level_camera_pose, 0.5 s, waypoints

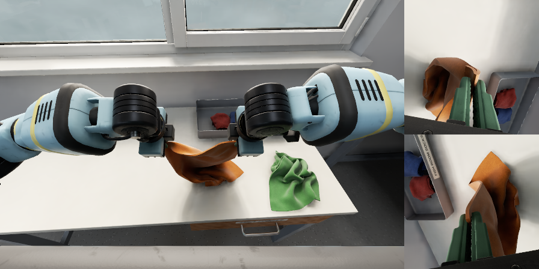R 106 362 297, -1 90 43, 1 43 -90, 3. L -113 366 297, 0 91 42, 0 -42 91, 6. Base. Head 0 48. Camera 1379, 0 74 67, 100 0 0
R527591324499590543501543410003 L472591324500591542500458591006 B500500500 E500500

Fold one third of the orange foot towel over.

R526565325499589546501546411000 L471565325500589545500455589007
